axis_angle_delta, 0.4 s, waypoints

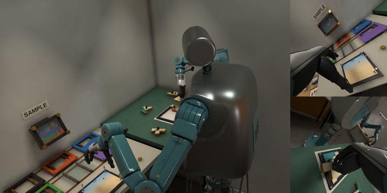R 348 -477 962, 7 3 -100, -35 94 1, 7, tips 15 35 124, 23 58 125, 6 57 125. L 441 324 1008, 0 0 -100, -100 0 0, 96, tips 15 12 123, 21 -106 124, 4 -106 125. Base. Camera -232 1079 1787, 43 -79 -44, -90 -43 -11

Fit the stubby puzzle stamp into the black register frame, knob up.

right position: 2.9 7.8 -0.1; rotation: 0.01 -0.01 -1.00 40.8; gripper: 0.4; thumb: 0.0 0.3 -0.1; index: 0.0 -0.1 0.0; middle: 0.0 -0.1 0.0
left position: 0.0 0.0 0.0
base: 0.0 0.0 0.0
